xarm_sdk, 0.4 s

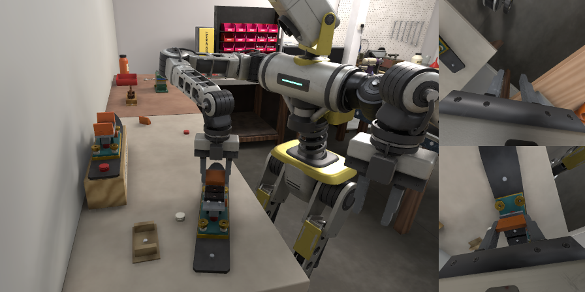R 376 2 97, 1 0 -100, -79 61 -1, 51. L 334 388 216, -1 0 -100, -21 98 0, 34. Base. Camera 786 555 514, -55 -72 -42, -81 59 3
right.set_servo_cartesian([375.7, 2.4, 96.7, -179.6, 0.2, -127.6])
right.set_gripper_position(398)
left.set_servo_cartesian([334.0, 388.1, 215.8, -180.0, -0.4, -167.8])
left.set_gripper_position(264)
base.move(0.0, 0.0, 0.0)

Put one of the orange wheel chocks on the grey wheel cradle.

right.set_servo_cartesian([376.2, 2.4, 87.9, -179.6, 0.2, -127.6])
right.set_gripper_position(319)
left.set_servo_cartesian([334.1, 388.1, 215.8, -180.0, -0.5, -167.8])
